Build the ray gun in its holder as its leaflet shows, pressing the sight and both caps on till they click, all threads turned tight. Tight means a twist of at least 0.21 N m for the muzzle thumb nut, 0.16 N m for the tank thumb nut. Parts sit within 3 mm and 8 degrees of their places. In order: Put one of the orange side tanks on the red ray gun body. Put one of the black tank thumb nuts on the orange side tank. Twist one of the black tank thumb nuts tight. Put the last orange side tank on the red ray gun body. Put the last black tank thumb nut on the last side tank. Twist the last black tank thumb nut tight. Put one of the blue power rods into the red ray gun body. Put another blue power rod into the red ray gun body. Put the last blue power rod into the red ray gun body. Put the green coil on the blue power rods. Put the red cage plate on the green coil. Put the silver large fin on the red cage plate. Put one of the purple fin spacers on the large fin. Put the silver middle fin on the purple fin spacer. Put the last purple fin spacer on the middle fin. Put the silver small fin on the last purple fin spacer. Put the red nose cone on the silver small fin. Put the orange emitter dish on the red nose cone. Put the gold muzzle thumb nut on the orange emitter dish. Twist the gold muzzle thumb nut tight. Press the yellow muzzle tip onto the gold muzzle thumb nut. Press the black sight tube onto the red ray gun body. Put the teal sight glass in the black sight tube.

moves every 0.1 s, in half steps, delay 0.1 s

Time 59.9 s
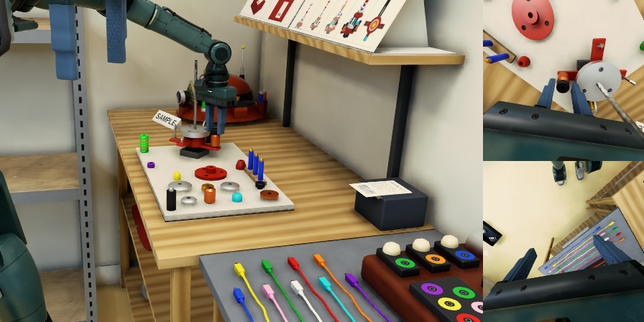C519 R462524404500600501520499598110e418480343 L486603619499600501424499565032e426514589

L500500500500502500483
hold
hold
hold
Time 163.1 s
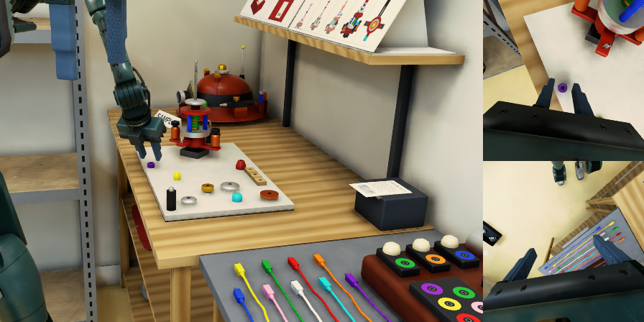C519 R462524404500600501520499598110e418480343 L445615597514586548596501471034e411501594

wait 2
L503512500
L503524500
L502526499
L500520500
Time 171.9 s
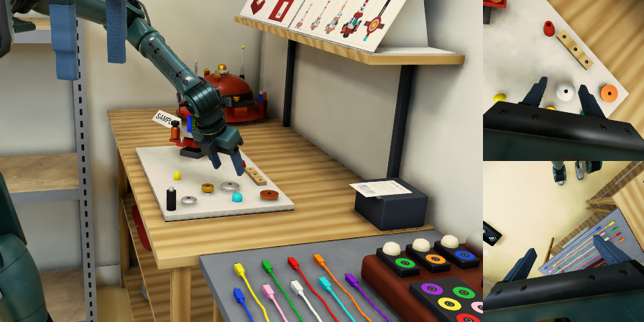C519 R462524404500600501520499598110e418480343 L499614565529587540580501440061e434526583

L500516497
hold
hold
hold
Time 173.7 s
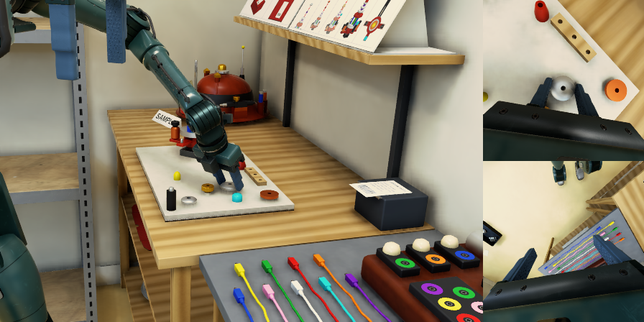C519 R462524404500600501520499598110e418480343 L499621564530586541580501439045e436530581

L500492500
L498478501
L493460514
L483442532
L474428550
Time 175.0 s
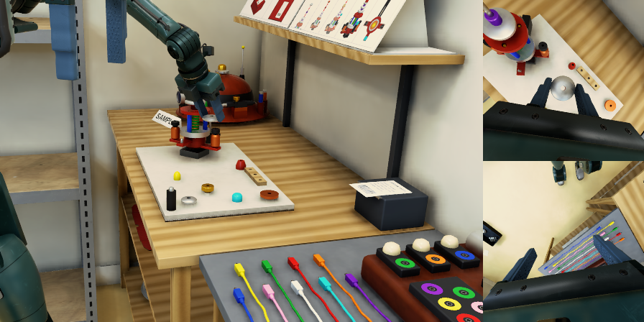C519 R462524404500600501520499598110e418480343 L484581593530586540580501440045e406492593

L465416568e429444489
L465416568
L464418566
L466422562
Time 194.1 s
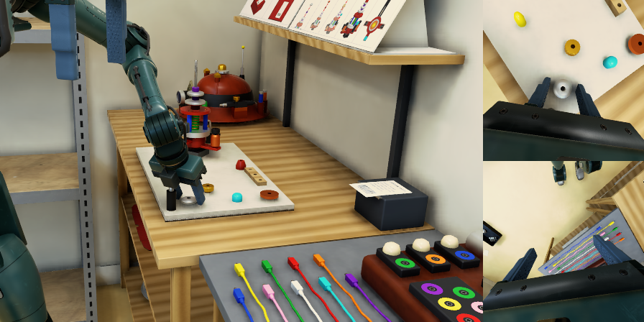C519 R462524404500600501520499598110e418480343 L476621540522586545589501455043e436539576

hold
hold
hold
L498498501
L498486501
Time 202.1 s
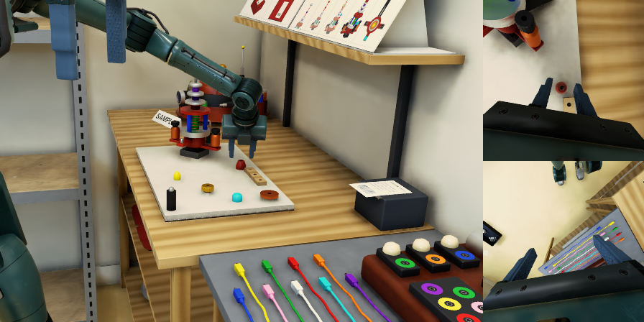C519 R462524404500600501520499598110e418480343 L505614602497586551600501505042e440531578

hold
hold
L501510502
L501520502
L500528500
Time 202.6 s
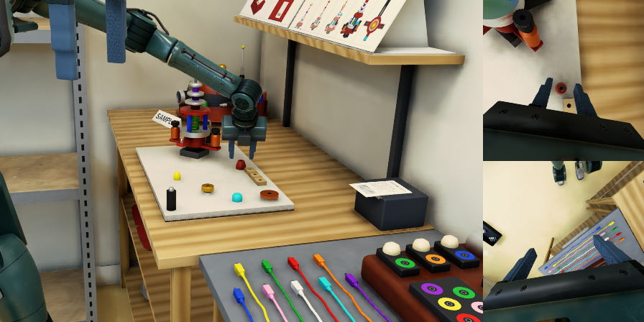C519 R462524404500600501520499598110e418480343 L505616603497586551600501505042e441532577

L500528500
L500522500
L500514500
hold
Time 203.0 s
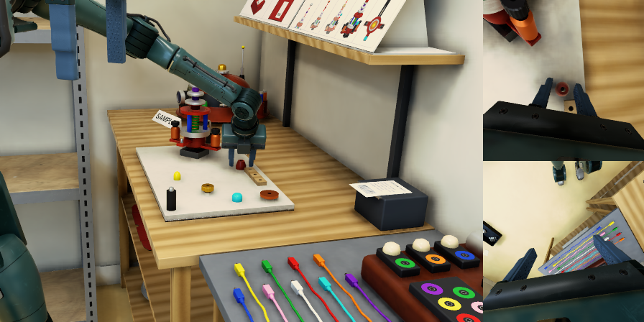C519 R462524404500600501520499598110e418480343 L505621603497586551600501505042e442535575

L500502500
hold
L500500500500500500477
hold
hold
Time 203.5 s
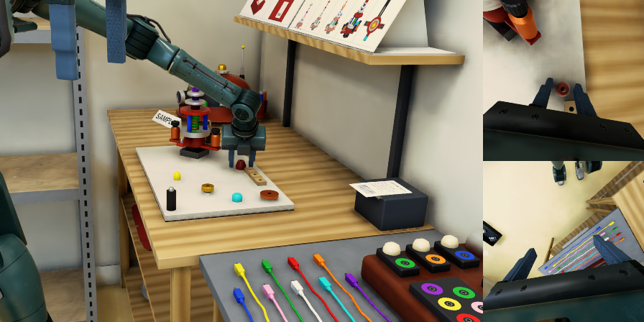C519 R462524404500600501520499598110e418480343 L505621603497586551600501505032e442535575

hold
hold
hold
L500492500500500500491
L497478500
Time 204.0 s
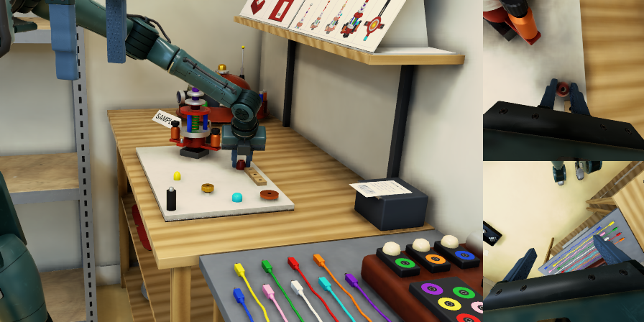C519 R462524404500600501520499598110e418480343 L505620602497586551600501505025e442535575

L489456506
L476434515
L464416522
L456408526
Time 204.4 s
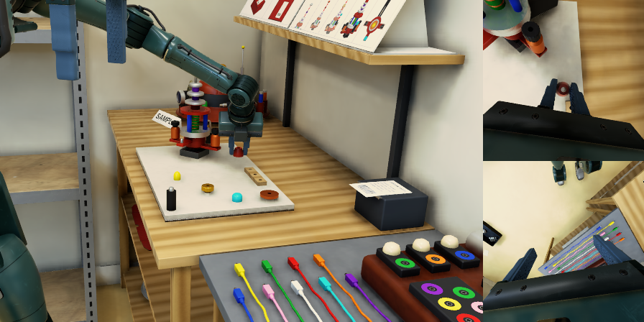C519 R462524404500600501520499598110e418480343 L501608605497586551600500505025e435526583

L453404528
L453404528
L453404528
L455404527
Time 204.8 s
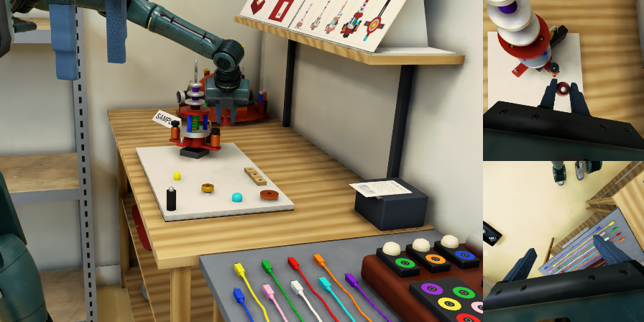C519 R462524404500600501520499598110e418480343 L491588611497586551600501505025e424511591

L455404527
L455404527
L453404528e441446507
L453404528e440452503
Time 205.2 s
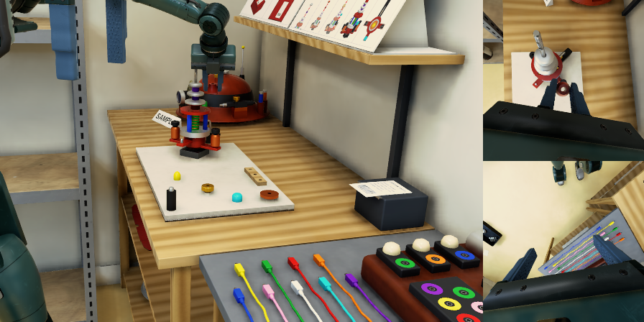C519 R462524404500600501520499598110e418480343 L482567617497586551600501505025e412498593

L456412526e443462500
L462424521
L473442517
L480464514
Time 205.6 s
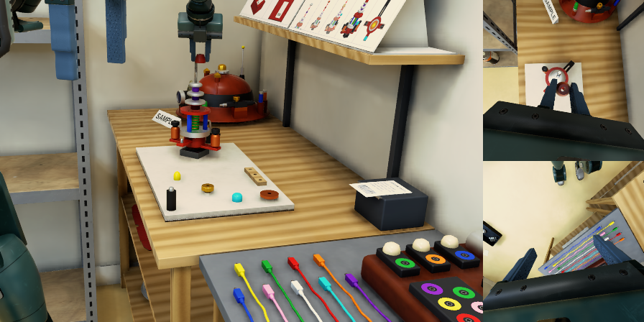C519 R462524404500600501520499598110e418480343 L474551622497586550600501505025e402491593

L486486509
L493504504
L498512501
hold
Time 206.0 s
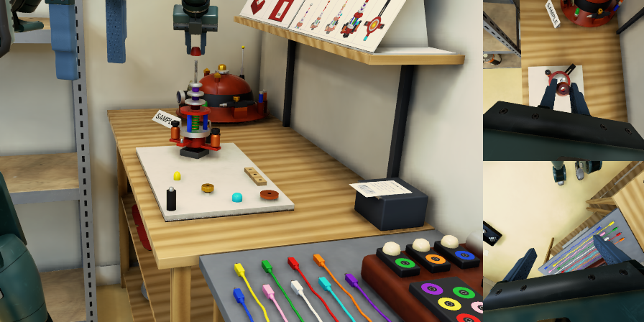C519 R462524404500600501520499598110e418480343 L472550623497586550600501505025e400489593

hold
hold
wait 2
L498502520
L498506535
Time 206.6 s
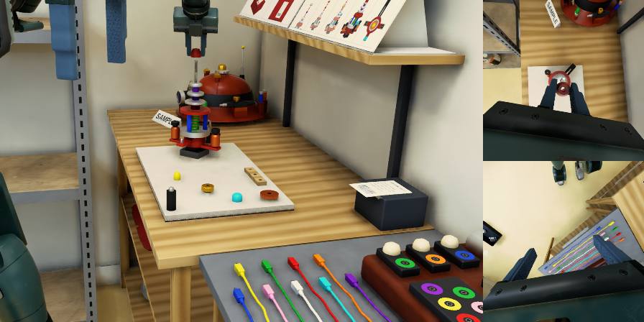C519 R462524404500600501520499598110e418480343 L472551624497586550600501505025e400490593

L497510531
L499510514
L500510503
L500512500
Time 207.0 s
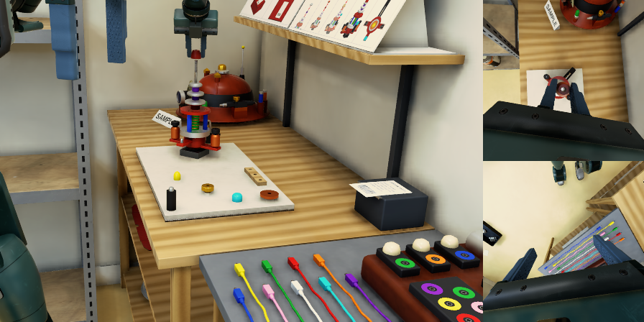C519 R462524404500600501520499598110e418480343 L472553628497586550600501505025e400490593

L500514500
L500514500
hold
hold
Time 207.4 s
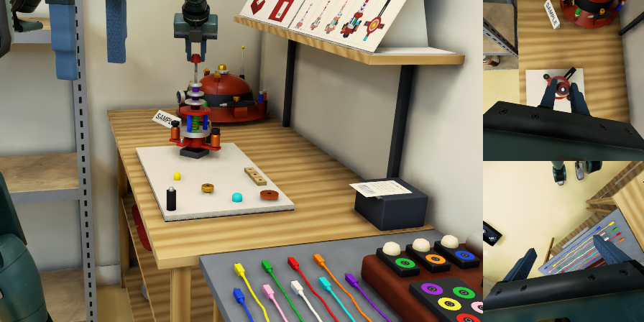C519 R462524404500600501520499598110e418480343 L472555628497586550600501505025e401490593

hold
L500540500
L500574500
L502574499
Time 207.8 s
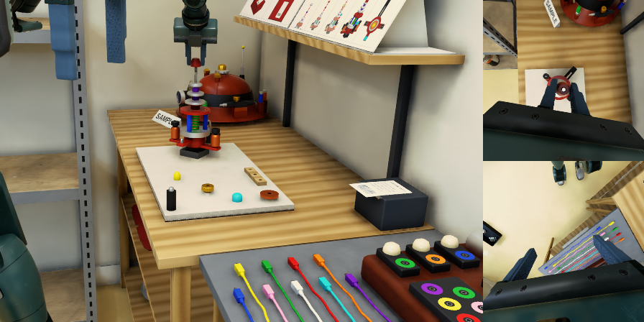C519 R462524404500600501520499598110e418480343 L472563628497586550600501505025e403491593

L501546502
L500520500
L500506500500500500511
hold
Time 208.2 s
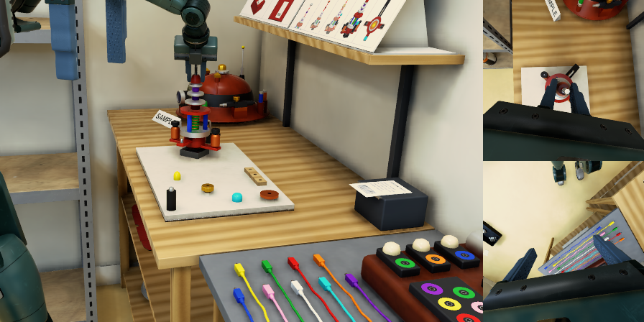C519 R462524404500600501520499598110e418480343 L472569628497586551600501505028e405493593

L500502500
hold
L499498498
L499486493
L502472483500500500522
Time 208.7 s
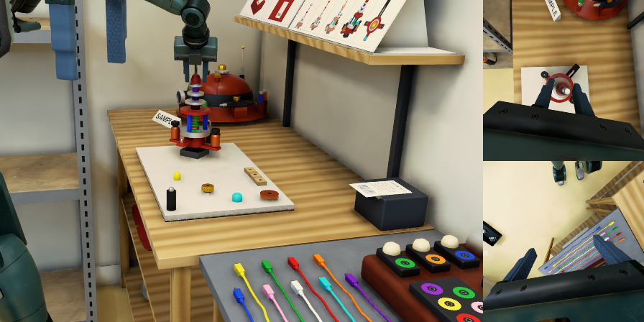C519 R462524404500600501520499598110e418480343 L472569628496586551600501505036e404492593

L505464475
L509468467
L520492458
L533520449
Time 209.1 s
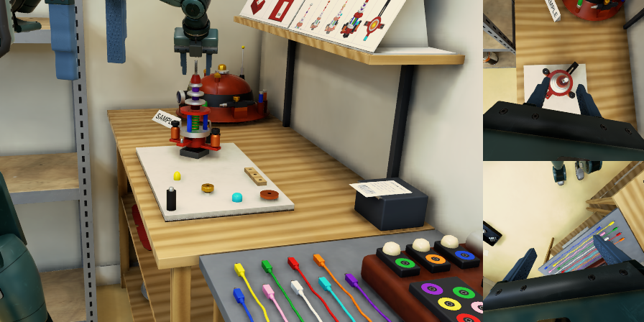C519 R462524404500600501520499598110e418480343 L473562622497586551600501505058e404492593

L548544435
L555556426
L557560422
L557560422
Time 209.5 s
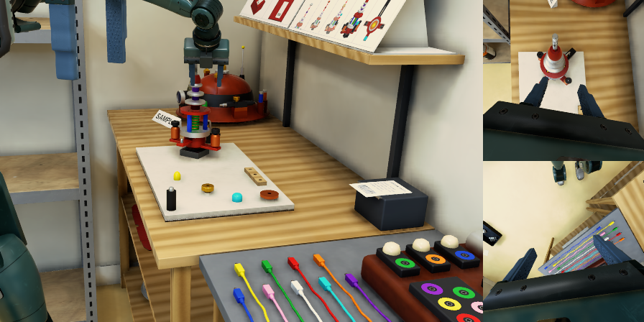C519 R462524404500600501520499598110e418480343 L483572608496586551600501505058e416502593

L558560419
L558560419
L559560420
L559560420499500498500
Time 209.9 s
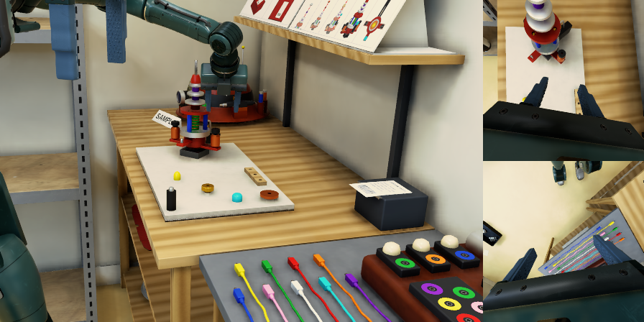C519 R462524404500600501520499598110e418480343 L495584591496586551600501505058e431517587

L559560420e571556452
L558558419
L559558420
L556560420
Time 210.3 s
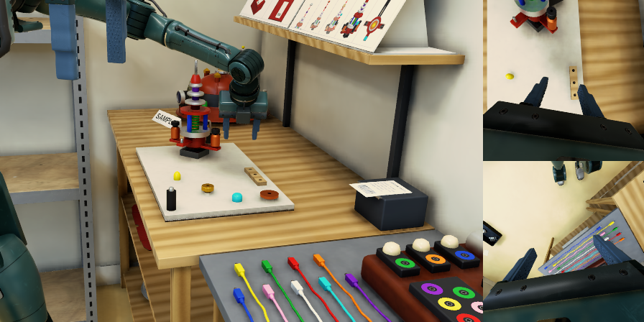C519 R462524404500600501520499598110e418480343 L507597574497586550600501506058e445529575

L557560422
L554556424
L548548435
L538540448
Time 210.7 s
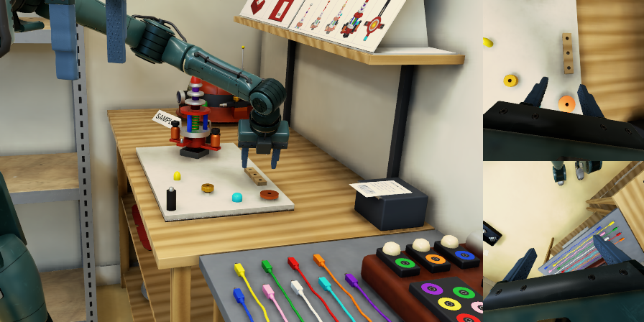C519 R462524404500600501520499598110e418480343 L518609558497586550600501505058e456538559

L521534469
L510526487
L503514497
hold
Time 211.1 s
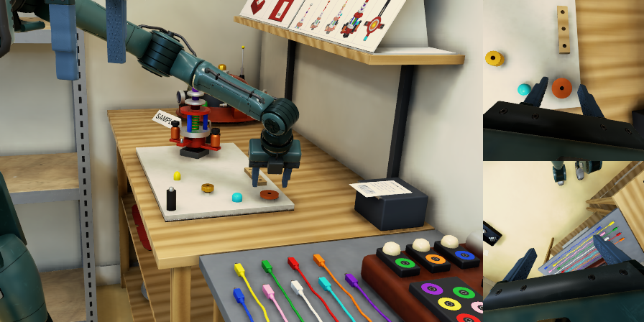C519 R462524404500600501520499598110e418480343 L522616552497586550600501505058e459541552

hold
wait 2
L498514501
L497526500
L499528498
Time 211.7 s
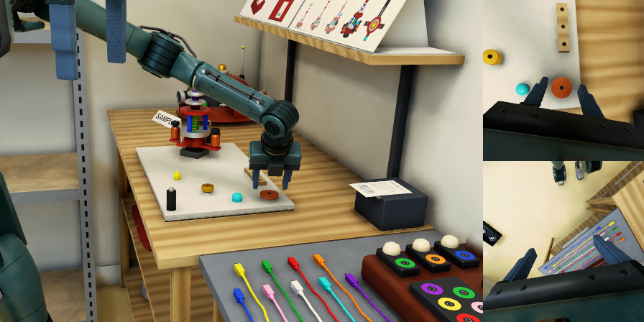C519 R462524404500600501520499598110e418480343 L522617552497586550600500505058e459542551

L500520500
L501510502
L500504500
hold
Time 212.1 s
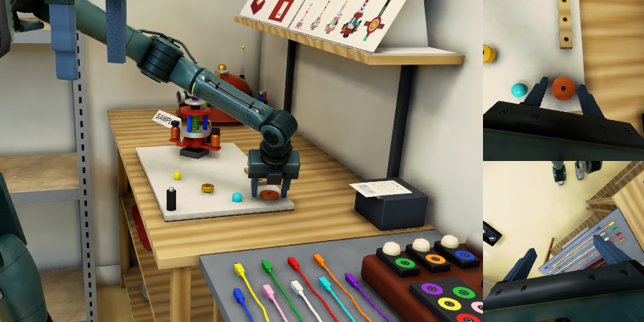C519 R462524404500600501520499598110e418480343 L522621552497586550600501505058e459543550

L500500500500500500475
hold
hold
hold
